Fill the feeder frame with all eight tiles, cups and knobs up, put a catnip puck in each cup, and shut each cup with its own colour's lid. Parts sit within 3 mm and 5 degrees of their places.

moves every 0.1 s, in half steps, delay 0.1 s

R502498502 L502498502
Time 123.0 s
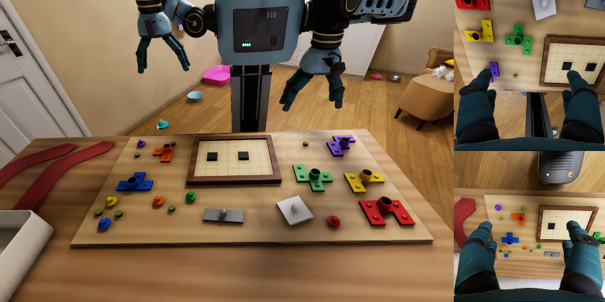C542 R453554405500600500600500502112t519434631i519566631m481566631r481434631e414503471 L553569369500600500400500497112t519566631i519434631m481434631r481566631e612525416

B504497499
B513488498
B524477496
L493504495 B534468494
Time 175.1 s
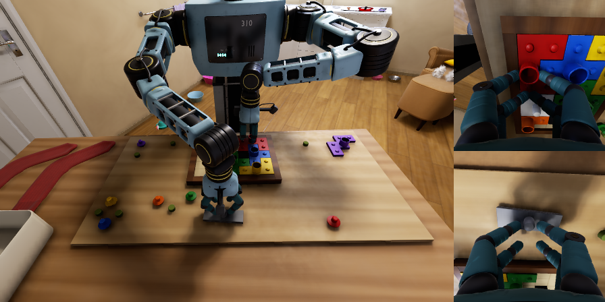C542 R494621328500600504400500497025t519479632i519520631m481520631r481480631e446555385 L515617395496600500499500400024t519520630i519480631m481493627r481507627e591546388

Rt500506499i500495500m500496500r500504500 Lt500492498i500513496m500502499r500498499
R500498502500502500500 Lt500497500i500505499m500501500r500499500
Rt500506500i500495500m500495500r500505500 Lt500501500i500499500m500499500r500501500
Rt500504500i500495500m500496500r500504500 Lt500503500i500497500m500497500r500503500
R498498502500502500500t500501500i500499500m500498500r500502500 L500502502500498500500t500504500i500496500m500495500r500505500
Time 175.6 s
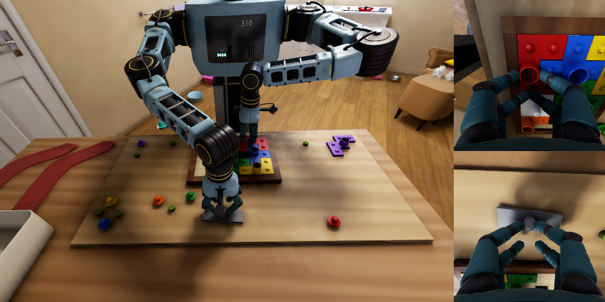C542 R494621328500600504400500497015t519485631i519516631m481516631r481484631e447555385 L515617395496600500499500400027t519521631i519478631m481493627r481508627e591546388

Rt500504498i500493497m500495498r500505498 L500498502
Rt500508496i500487494m500490495r500510495 L500480502500500500500t500501500i500499500m500492502r500508502
R501494504t500511495i500483492m500486494r500514494 L502462502m500490503r500510503
R501472504 L520454497500496500500m500490503r500510503
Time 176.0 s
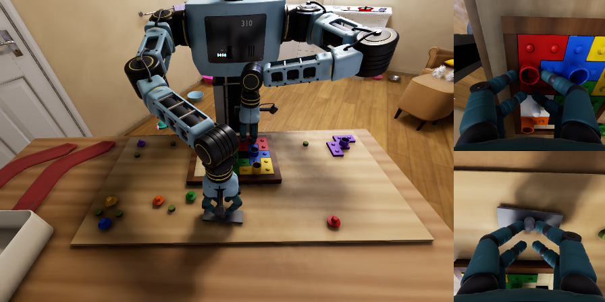C542 R494621328500600504400500498013t519486631i519515631m481509628r481492628e446555385 L515616395496600500500500400033t519524631i519475631m481486628r481514628e592545388

R499446506500504500500i500484493 L543458490500488500500m500492502r500508502
R497424521500524500500 L584472480500476500500m500494501e587476544
R494418543500550500500 L619484473500468500500r500503501
R487434577500572500500 L645494469500462498500m500498501
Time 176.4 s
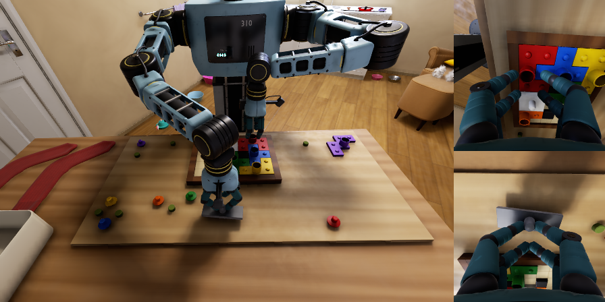C542 R493612329500600504400500505012t519486630i519515631m481506627r481494627e441550385 L524609393496600500508500400033t519524631i519475631m481477630r481523630e604541395

R479456606502586500500 L656498472500458498500
R469480624502594502500 L658500476500458498500
R466492630504596501500 L661498479500456498500
R464498630504598499500 L662500485500458498500
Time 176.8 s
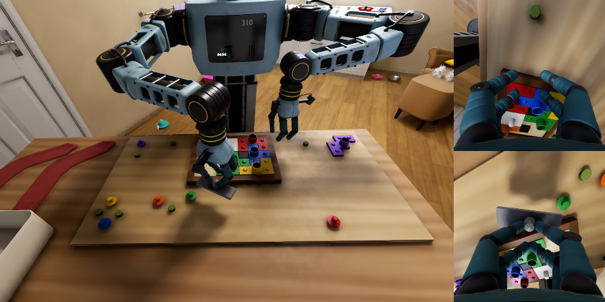C542 R490605345502600502414501551012t519486630i519515631m481506627r481494627e424550389 L550609388495600499531500405033t519524631i519475631m481475631r481524631e625541417

R464500628504596499500 L662500489502458498500
R463502622504592499500 L661500495502458498500
R464502614504586501500 L655500498501460496500
R469508597504574501500 L640506502499464496500
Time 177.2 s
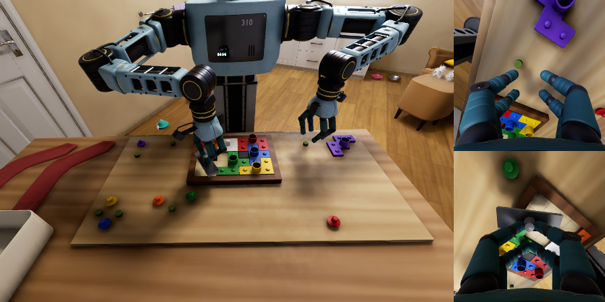C542 R484605366504600500453501588012t519486630i519515631m481506627r481494627e410552397 L576609386495600498553501415033t519524631i519475631m481475631r481524631e634542442

R475516578504562499500 L620512503499468496500
R483528551504542499500 L589520504500474498500
R490536528504526499500 L563526503500480498500
R493536511 L535528501500488498500
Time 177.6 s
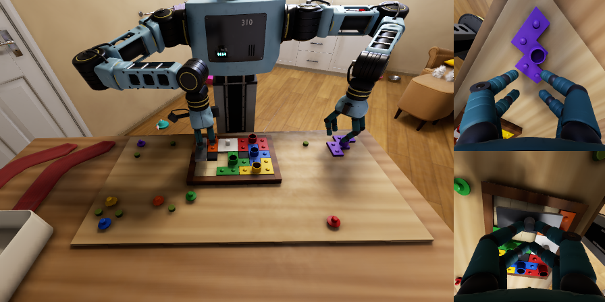C542 R480608378504600500485500599012t519486630i519515631m481506627r481494627e405555401 L596611387496600498567501426033t519524631i519475631m481475631r481524631e635542454

R497528505 L516526502
R498516502 L504516501500496498500
hold
R498502502
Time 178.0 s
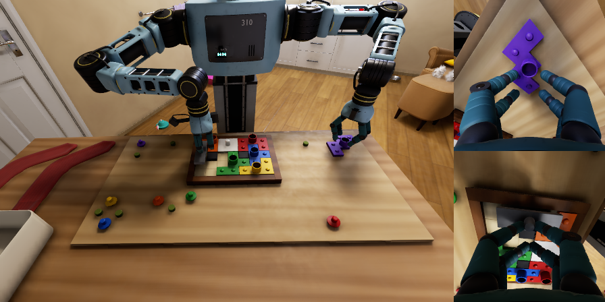C542 R480612378504600501488499599012t519486630i519515631m481506627r481494627e405556402 L599615387497600498570501429033t519524631i519475631m481475631r481524631e635542454

hold
R498500502
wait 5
R498504502498500500500 L498506502t500503500i500497500m500497500r500503500
R498510502 L498514502
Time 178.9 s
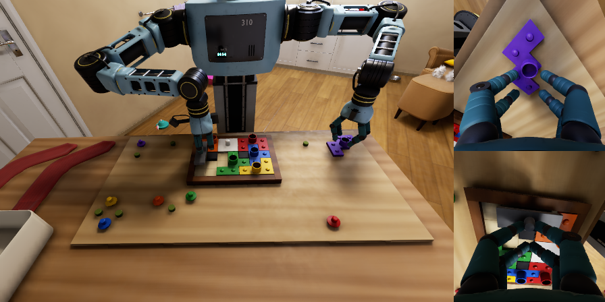C542 R480613379504600501488499599012t519486630i519515631m481506627r481494627e405556402 L599615387497600497570500429033t519524631i519475631m481475631r481524631e635542454

R498516502 L498522502i500498500m500498500
R498520502 L498522502
R498522502 L500518502
R499520504 L500512502
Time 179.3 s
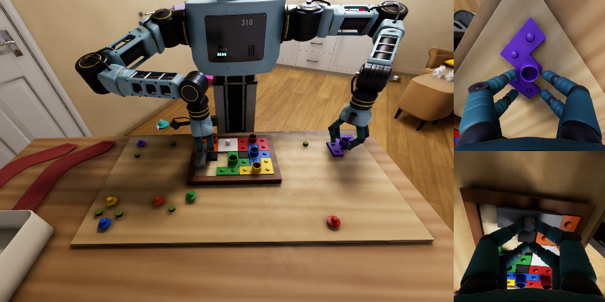C542 R480616379504600501488500599012t519486630i519515631m481506627r481494627e405557402 L599619387497600498570500429038t519527631i519473631m481473631r481527631e635542453

R499512504500502500500 L500506502
L498502502
R496504503
hold
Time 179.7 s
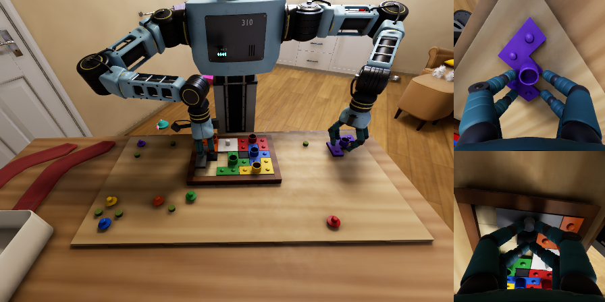C542 R480618379504600501489500599012t519486630i519514630m481506627r481494627e405558402 L599620387497600498570500429038t519527631i519473631m481473631r481527631e635542453

hold
Rt500508497i500488495m500495498r500505498 L498498502500502500500t500495500i500506500m500506500r500495500
Rt500503499i500496498m500498499r500502499 Lt500489500i500512500m500512500r500488500
Rt500499500i500501500m500501500r500499500 Lt500489500
R498500500500502500500t500497500i500503500m500503500r500497500 Lt500498499i500505498m500505498r500496499
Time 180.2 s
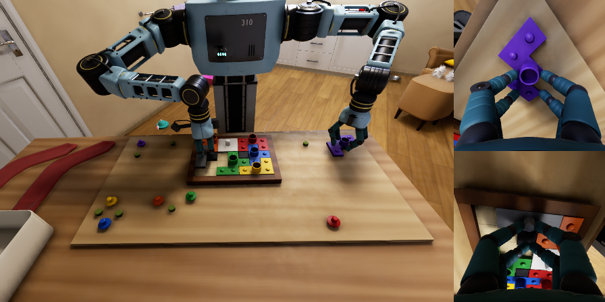C542 R480618379504600501489500599014t519485630i519515630m481507628r481494628e405558402 L599620387497600498570500428026t519521631i519478632m481480631r481520631e635542453

Rt500497500m500503500r500497500 L498500502500502500500t500495497i500511495m500507496r500494497
R498496500 Lt500491496i500517493m500512494r500489495
R498478502m500503501r500497501 Li500515494m500510496
R496458501m500506502r500494502 L498494502t500489497i500517494m500508497r500492497
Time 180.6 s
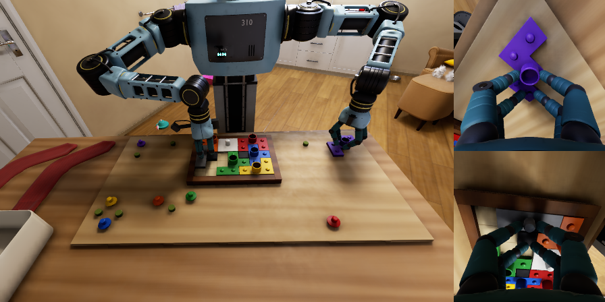C542 R480618379504600501489500599019t519482630i519518630m481510628r481491628e405558402 L599620387497600498569501428025t519521630i519480631m481491627r481511628e635542453

R484450490500512498500t500499500i500501500m500507502r500493502 L498470502t500491498i500514496m500501500r500498500
R468454474500530498500m500507502r500493502 L494444501500504500500t500494499i500509498m500495502r500505502e498502512
R436470450500556498500t500499501r500495502e465474527 L476424501500526498500t500495499i500507498m500494503r500506503e503506504
R409482428499576496500m500503501 L450418501500554500500t500494499i500510498m500496502r500504502e502504484
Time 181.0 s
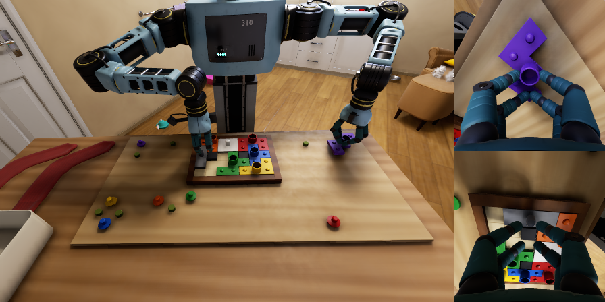C542 R477610376504600500499500600021t519481630i519518631m481517630r481484630e402555404 L599615387497600498568500427025t519521631i519479631m481491627r481510628e635542454

R389492413497590496500i500501501 L415434498500578500500t500493498i500512496m500501500r500499500
R380496406497596496500m500501501 L386458496500590500500t500492498i500514496m500504499r500497499
R376498406497598496500 L370480494500596500500t500491497i500515495m500505498r500495498
R374498409498598498500 L366492493500596500500t500490497i500517494m500505498r500495498
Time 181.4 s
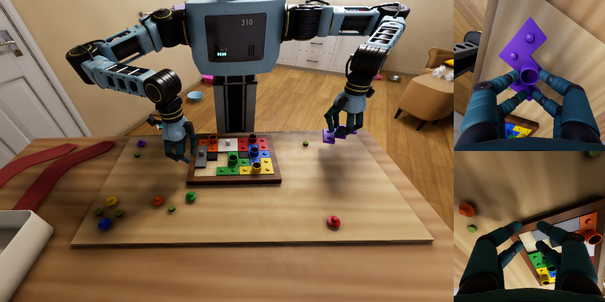C542 R459609362506600497548500588022t519481631i519519631m481519631r481482631e395552411 L585605386497600499532500405025t519521631i519480631m481491628r481510628e634541443

R372498411496598499500 L364498495502598500500t500489497m500504498r500495498
R373498413494598499500 L366498495502598502500
R371500413494600499500 L368498494500598502500
R371500415494600501500 L370498494500598502500i500518494r500498499e423488371
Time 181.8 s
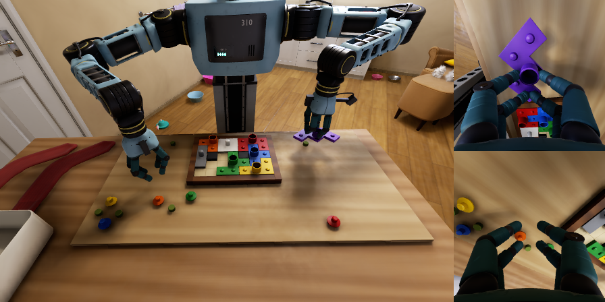C542 R441608348505600493584499554023t519481631i519520631m481519631r481482631e393551414 L565604385497600501483501402024t519520631i519480631m481494627r481507627e630540426

R371500419494598501500 L372500494500598502500e416488381
R374500423494596503500 L374500492500596502500
R385508431494588503500e522498471 L377500489500596502500
R401514441494580503500 L377498489500596502500
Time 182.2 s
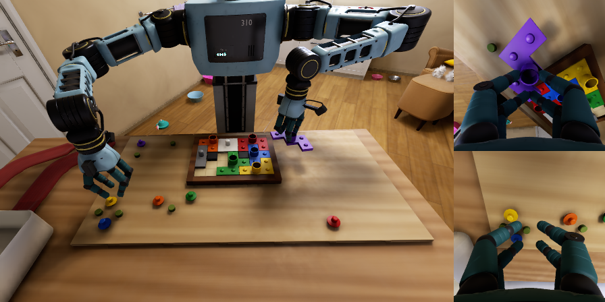C542 R417609332500599489600499493023t519481631i519520631m481519631r481482631e395551411 L541604383499600503428502431024t519520631i519480631m481494627r481507627e612538401

R427526458495564505500 L379498487500598502500
R450534473497550505500 L379500485500598502500
R474536488496534503500 L380500483498598502500
R489530495498520502500 L382500480499598504500
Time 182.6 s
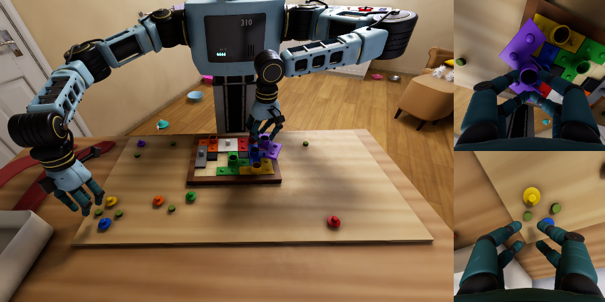C542 R404613324495599488591500458023t519481631i519520631m481519631r481482631e398552407 L521604380501600505402502480024t519520631i519480631m481494627r481507627e593538388

L382500478499596504500
R502506502 L384500476498596502500
L391500475498588502500
L404502477498580502500
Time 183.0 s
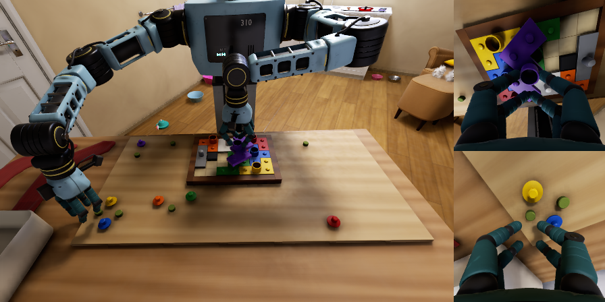C542 R403616324493599488588500452023t519481631i519520631m481519631r481482631e399553406 L501604376503600504407502536024t519520631i519480631m481494627r481507627e573539383

L423504481498564502500
L441508486498550502500
L462514491498534502500
L479516495498520502500
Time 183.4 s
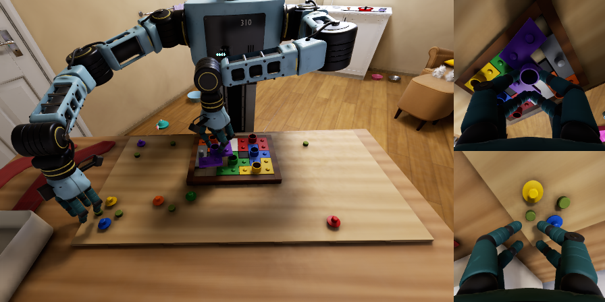C542 R403616324493599488588500452023t519481631i519520631m481519631r481482631e399553406 L488605373504600503426501567024t519520631i519480631m481494627r481507627e561541383

L492514497498510502500
hold
hold
R503498504 L502498502
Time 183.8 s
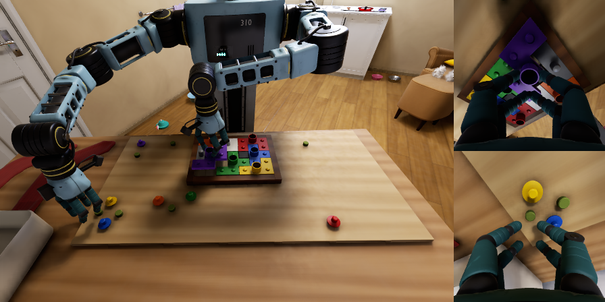C542 R403616324493599488588500452023t519481631i519520631m481519631r481482631e399553406 L486608372504600502430501572024t519520631i519480631m481494627r481507627e559542383

hold
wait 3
R504498501 L505498503
hold
hold
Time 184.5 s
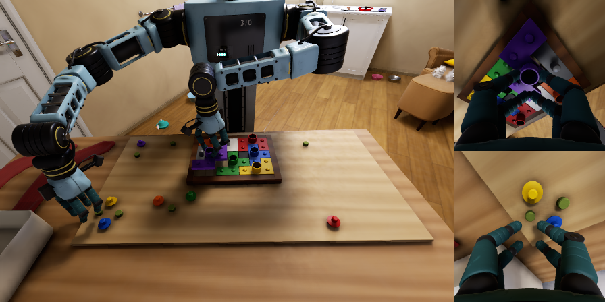C542 R403617324493599488588500452023t519481631i519520631m481519631r481482631e399553406 L487607372503600502430501571024t519520631i519480631m481494627r481507627e560541383

hold
hold
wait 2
R503498504t500496500i500504500m500504500r500495500 L502508502
R505502503498502500500 L505518503
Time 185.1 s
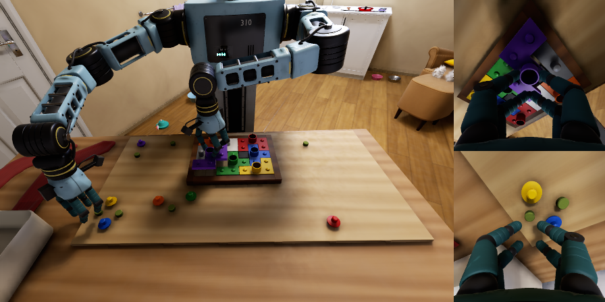C542 R403617324493599488588500452023t519481631i519520631m481519631r481481631e399553406 L487607372503600502430501571024t519520631i519480631m481494627r481507627e560541383

R505510503 L505528503
R505520503 L503532504
R502526502 L502532502
R502528502 L502530502
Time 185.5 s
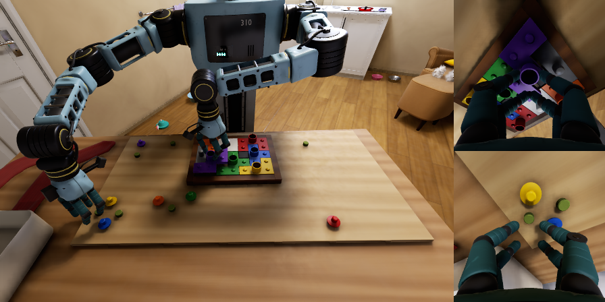C542 R404619324493599488588500452030t519477631i519523632m481523631r481477631e399554407 L487613372504600502430501571024t519520631i519480631m481494627r481507627e560544384

R500524502 L502524502
R503518504 L502518502
R503510504 L503512504
hold
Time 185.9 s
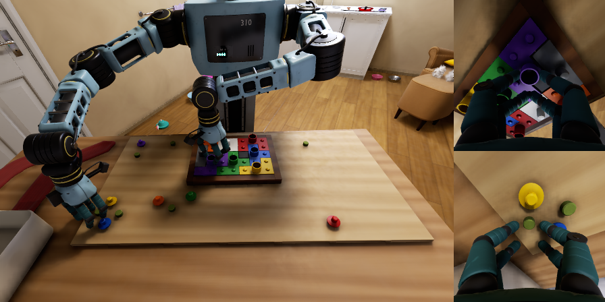C542 R404623324493599488588500452030t519477631i519523632m481523631r481477631e400555406 L487617372503600502430501571024t519520631i519480631m481494627r481507627e559546384

R502500502
L502500502
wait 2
Rt500506500i500494500m500494500r500505500 Lt500495498i500509497m500501499r500499499
R502498502500498500500 Lt500499500i500499500m500499500r500499500
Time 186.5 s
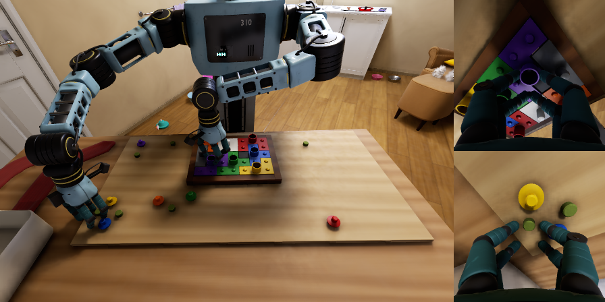C542 R404623324493599488588500452028t519478631i519522632m481522631r481477631e400556406 L487617372503600502430501571025t519520631i519480631m481494627r481507627e559546384

Rt500506500i500494500r500505500 Lt500502500i500498500m500498500r500502500
Rt500506500i500494500m500494500r500505500 Lt500504500i500496500m500496501r500504501
Rr500505500 L500500502502498500500t500505500i500496500m500490502r500511502
R502494502t500503499i500497499m500498499r500502499 L500496502t500505500m500487503r500512503
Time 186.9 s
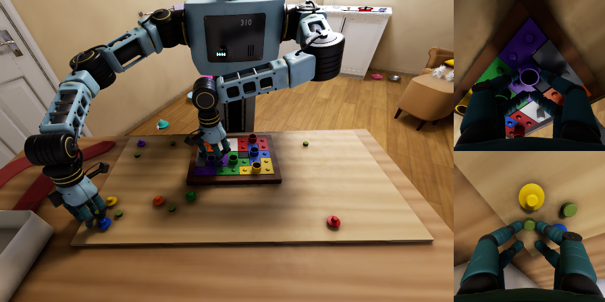C542 R404623324493599488588500453016t519484632i519516632m481515631r481484631e400556406 L487617372503600502430501571033t519525631i519476632m481489627r481512628e559546384

R502472502t500505498i500492497m500495498r500505498 L500480502500500500500t500501500i500499500m500488503r500511503
R505444503 L505462503500502500500t500499500m500491502r500508502
R520424509500492500500t500506498i500491497m500495498r500505498 L521454507r500505501
R545418518500482500500 L542458514502500500500m500497501
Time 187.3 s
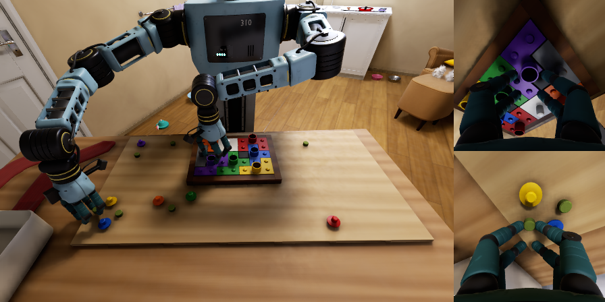C542 R404618324494599487588500453015t519485631i519516631m481511630r481488629e399554406 L487613372504600502430501571035t519526631i519474632m481478630r481522631e559545384

R585436532500468500500 L578472521504500497500r500502500
R622458547500460500500 L611484531505500495500
R650480560502456500500 L637492537507498493500m500499500
R661492566502454500500 L647496542509498493500
